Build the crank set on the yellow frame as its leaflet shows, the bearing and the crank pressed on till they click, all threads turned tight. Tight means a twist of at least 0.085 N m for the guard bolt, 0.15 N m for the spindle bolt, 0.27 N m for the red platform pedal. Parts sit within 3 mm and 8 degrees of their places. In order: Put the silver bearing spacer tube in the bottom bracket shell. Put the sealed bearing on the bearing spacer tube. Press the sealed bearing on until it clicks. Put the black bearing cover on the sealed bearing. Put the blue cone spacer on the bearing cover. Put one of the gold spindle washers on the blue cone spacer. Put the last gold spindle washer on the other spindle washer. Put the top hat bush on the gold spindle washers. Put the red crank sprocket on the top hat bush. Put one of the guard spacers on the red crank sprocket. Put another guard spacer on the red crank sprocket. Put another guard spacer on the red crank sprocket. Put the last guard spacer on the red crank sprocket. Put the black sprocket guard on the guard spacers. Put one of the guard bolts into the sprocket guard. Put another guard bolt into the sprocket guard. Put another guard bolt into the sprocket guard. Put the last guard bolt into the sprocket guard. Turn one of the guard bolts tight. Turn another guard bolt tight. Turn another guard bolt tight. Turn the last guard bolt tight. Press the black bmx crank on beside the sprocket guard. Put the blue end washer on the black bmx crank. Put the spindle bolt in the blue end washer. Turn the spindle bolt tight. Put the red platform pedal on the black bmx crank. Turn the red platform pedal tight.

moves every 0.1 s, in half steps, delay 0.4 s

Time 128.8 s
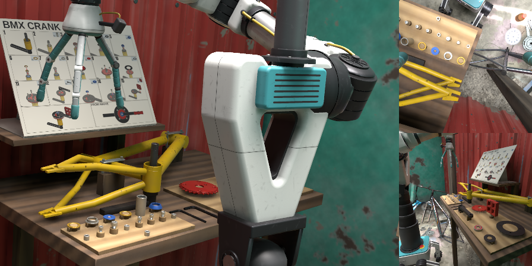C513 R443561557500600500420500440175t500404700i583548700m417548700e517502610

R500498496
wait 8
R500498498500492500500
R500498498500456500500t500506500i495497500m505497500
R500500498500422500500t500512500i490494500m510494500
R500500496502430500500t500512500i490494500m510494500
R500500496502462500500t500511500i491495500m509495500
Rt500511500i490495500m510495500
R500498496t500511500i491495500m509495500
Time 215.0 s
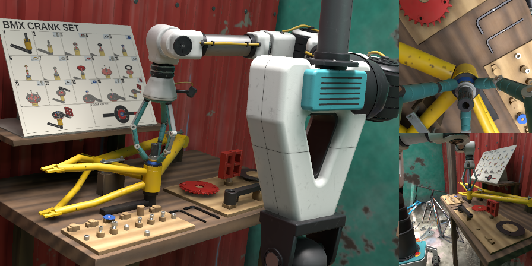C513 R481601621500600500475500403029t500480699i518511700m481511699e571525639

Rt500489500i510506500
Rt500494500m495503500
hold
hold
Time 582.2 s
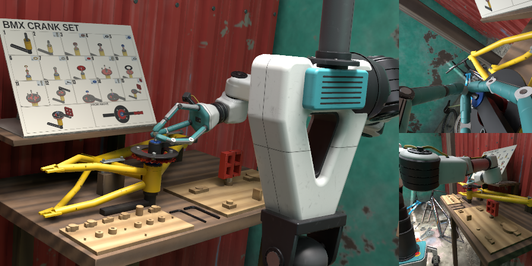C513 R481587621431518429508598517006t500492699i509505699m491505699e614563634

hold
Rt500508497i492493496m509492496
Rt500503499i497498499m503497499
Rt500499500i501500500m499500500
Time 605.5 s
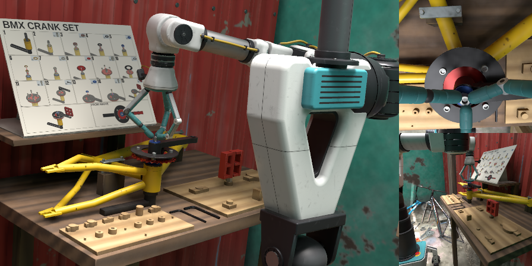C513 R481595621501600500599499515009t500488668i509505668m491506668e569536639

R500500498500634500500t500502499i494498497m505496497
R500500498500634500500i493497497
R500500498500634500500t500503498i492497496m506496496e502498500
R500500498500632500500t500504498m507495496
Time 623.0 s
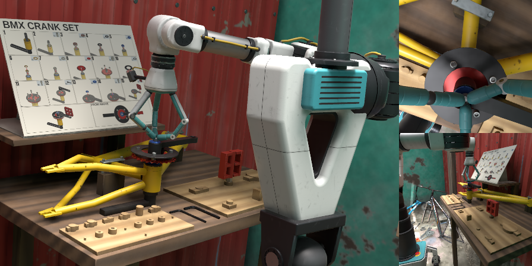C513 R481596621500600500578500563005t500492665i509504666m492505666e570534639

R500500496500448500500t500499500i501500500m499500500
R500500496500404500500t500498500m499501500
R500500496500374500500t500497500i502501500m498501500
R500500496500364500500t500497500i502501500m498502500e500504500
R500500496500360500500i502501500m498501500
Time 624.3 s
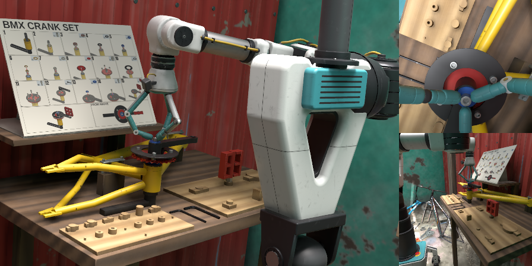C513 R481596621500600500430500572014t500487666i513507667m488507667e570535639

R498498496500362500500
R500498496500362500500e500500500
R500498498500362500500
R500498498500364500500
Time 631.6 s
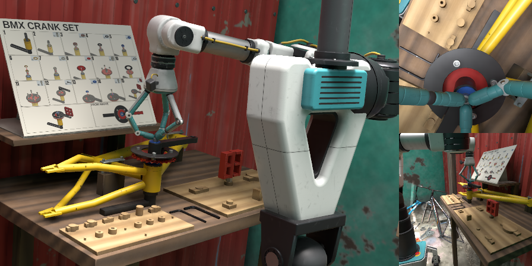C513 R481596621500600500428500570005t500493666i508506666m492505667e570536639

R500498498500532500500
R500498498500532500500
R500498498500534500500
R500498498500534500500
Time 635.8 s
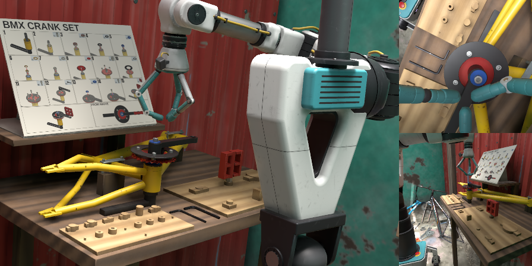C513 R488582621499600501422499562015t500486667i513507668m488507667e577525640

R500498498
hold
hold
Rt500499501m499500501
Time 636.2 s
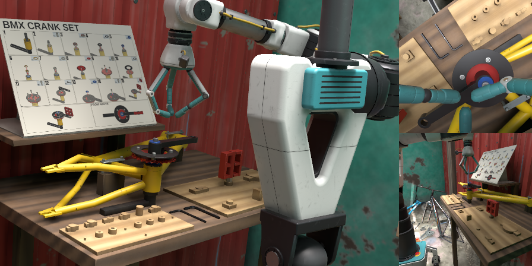C513 R490580621500600500404500528015t500486667i513507668m488507667e578526640

Rt500490511i507505510m492505511
Rt500465527i528517527m471517527
Rt500438530i553531530m447531530
Rt500440517i558533517m443533517
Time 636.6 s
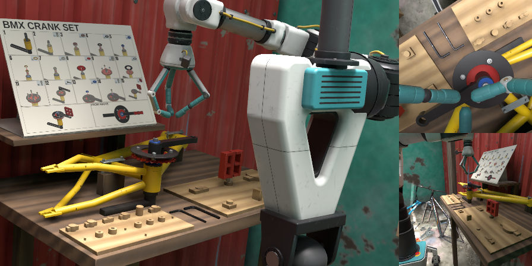C513 R490580621500600500403500525015t500486667i513507668m488507667e577526640

Rt500465504i537521503
Rt500482498i516509498m485509498
Rt500492499i504502499m496502499
hold
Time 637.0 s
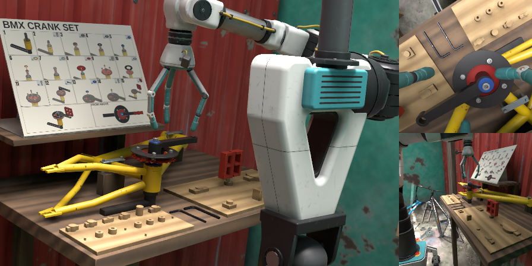C513 R490580621500600500403500525144t500421701i568539701m432539701e577526640

Rt500506500i495497500m505497500
Rt500515503i487492503m513492503
Rt500525505i477487506m523487506
Rt500525504i477487504m523487504
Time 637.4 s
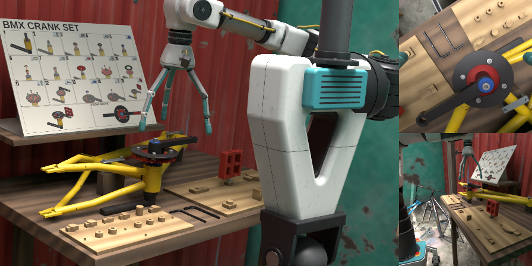C513 R490580621500600500403500525175t500403699i583548699m417548699e577526640

Rt500519501i483490502m517490502
Rt500513499i489494499m511494499
Rt500512498i490494498m509495498
Rt500512498i491495498m508495498
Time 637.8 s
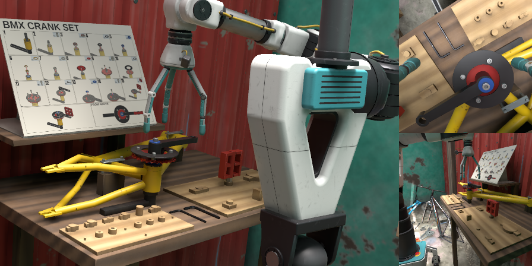C513 R490580621500600500403500525126t500431704i560535705m440534705e577526640

Rt500512497i491495497m508495497
Rt500509497i492495497m508495497
Rm506497497
hold
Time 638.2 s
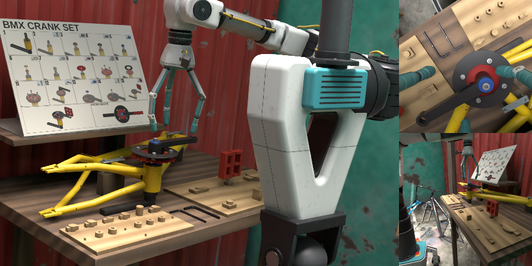C513 R490580621500600500403500525094t500447703i547527703m453527703e577526640

hold
R502486500500494500500t500502500i498499500m502499500
R508476506500488500500t500506499i492495498m508495499
R521466523502482500500t500501500i498499500m501499500e534466500
R538466540502478500500e552466501
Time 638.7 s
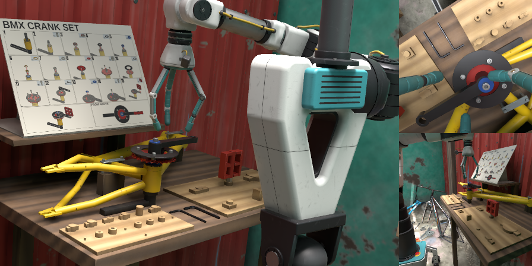C513 R490580621500600500403500525072t500458699i537521700m463521699e577526640

R556472563500478500500m497502501e568480502
R566484577500476500500e576504504
R573496586500476500500e576510502
R575504586500476500500
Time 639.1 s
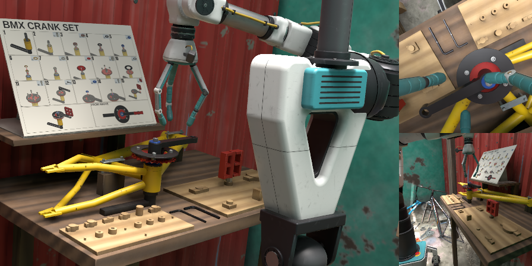C513 R492577624500600500402500518064t500461699i533519699m467519699e579524640

R575510586500478500500
R575516584502478500500
R575522584502476498500
R573528584502476498500
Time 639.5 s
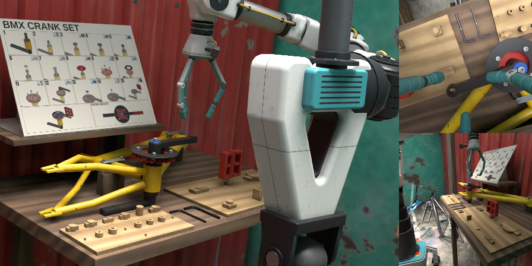C513 R504574639500600500400500503068t500460699i535520700m465520700e592521640

R571534582500476498500
R568540580502476500500e555518489
R564552575502480500500e549522489
R558558565502484500500
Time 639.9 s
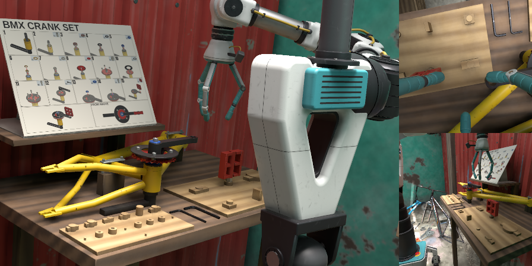C513 R519579656500600500401500486068t500460699i535520700m465520700e607527639

R540558544502490500500
R521548523
R506532506502498500500
R502520500
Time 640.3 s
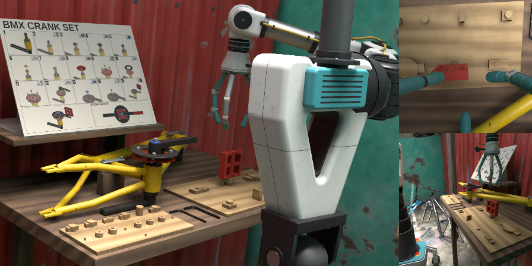C513 R531588671500600500404500473068t500460699i535520700m465520700e616530637

R500510498
hold
hold
hold
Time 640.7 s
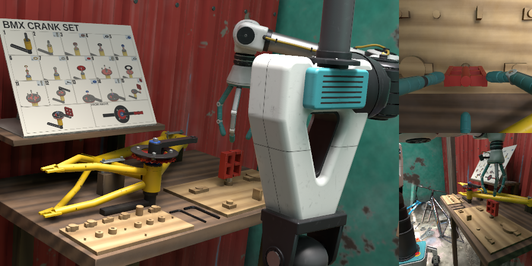C513 R534595674500600500404500471068t500460699i535520700m465520700e618533637

hold
R498508496
R498520496
R498534496
R498540496
R498536496
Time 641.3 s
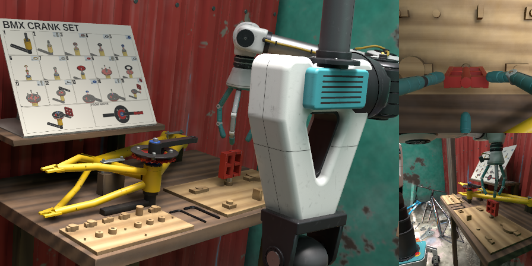C513 R534596674500600500404500471068t500460699i535520700m465520700e618534637

R500526496
R500514498500500500500
R500508496
hold
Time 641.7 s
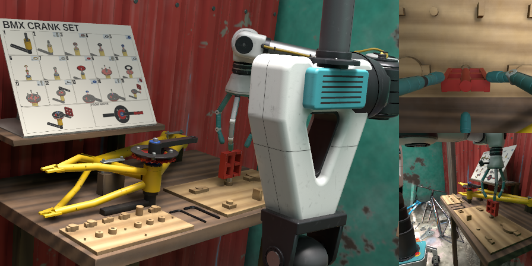C513 R534603674500600500404500471068t500460699i535520700m465520700e618537637

hold
hold
hold
R500498498
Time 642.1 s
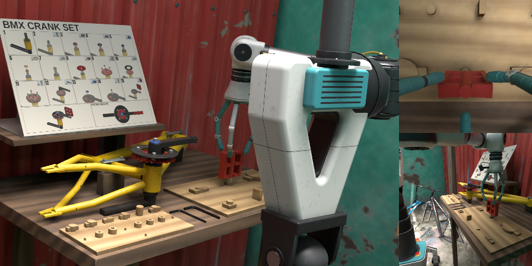C513 R534606674500600500404500471068t500460699i535520700m465520700e618538637

Rt500512500i490495500m510494501
Rm509495501
Rt500508500m510494501
Rm510494500
Rm511494499
Rm511494499
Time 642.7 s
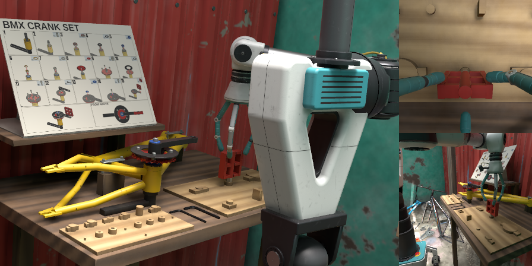C513 R534606674500600500404500471055t500467699i529517700m470517700e618538637

Rm507496499
hold
Rm506496499
Rt500501500i499500499m508495498
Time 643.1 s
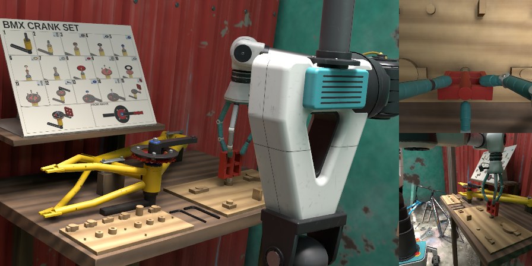C513 R534606674500600500404500471039t500471699i525515700m483510700e618538637

Rm509494497
Rt500502500i498500499m510493497
Rt500503500i496501499m510493496
Rt500504499i495503499m510493495
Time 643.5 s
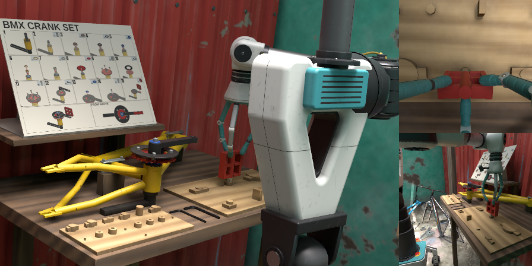C513 R534606674500600500404500471036t500470700i526514700m487507700e618538637

hold
hold
R500494496
hold
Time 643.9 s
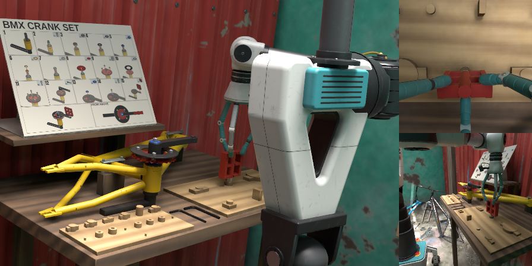C513 R534606674500600500404500471035t500470700i526513699m488507700e618538637

hold
hold
R500494496
R500488496
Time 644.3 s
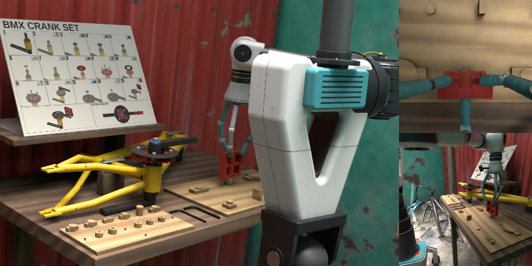C513 R534606674500600500404500471035t500471699i526514699m488507699e618538637

R500480496
R498470496
R496454494e494480502
R491438490
R477416477
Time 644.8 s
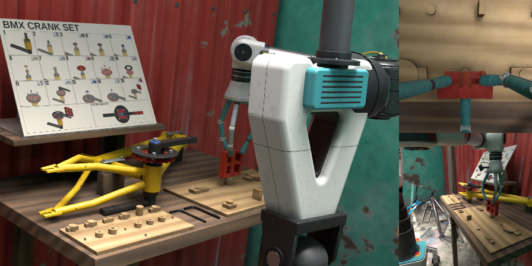C513 R534604674500600500404500471035t500471699i526514699m488507699e618537637

R460404460
R445400445500498498500
R437404437500496498500
R430410434e440462509
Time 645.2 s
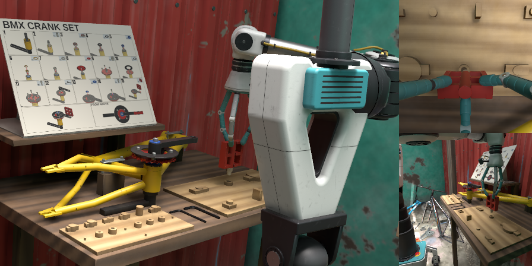C513 R533597673500600500404500471035t500471699i525514699m488507699e618534637

R428416430e442452505
R424424428498498500500e440440501
R426432428e440442499
R439448439500496500500e448456497
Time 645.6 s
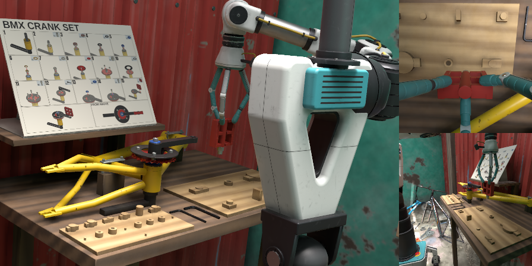C513 R522578663500600500405500469035t500471699i525514699m488507699e608527639

R453466454e464468496
R472484471e484474495
R483494481498498502500e494482496
R493502488e498490498
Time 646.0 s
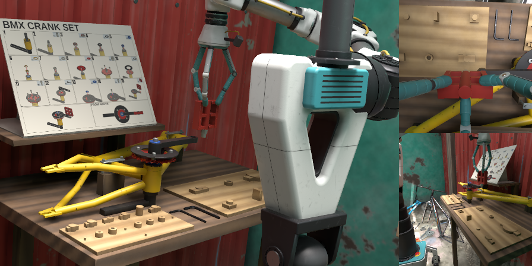C513 R509566650501600500405501468035t500471699i525514699m488507699e596516639

hold
hold
hold
hold
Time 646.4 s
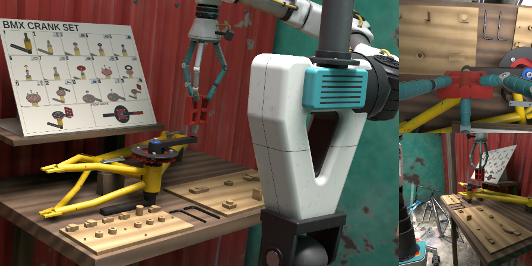C513 R504564647500600500406500467035t500471699i525514699m488507699e593512638

R500500496504500500500
R500504496
R500506496504502500500
R500506496
R498506496
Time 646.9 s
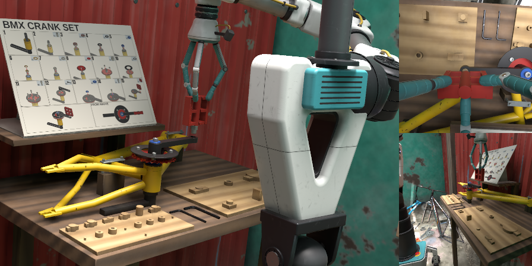C513 R504564647500600500406500467035t500471699i525514699m488507699e594512638

R498506496
R500506498
R500506498
R500506496
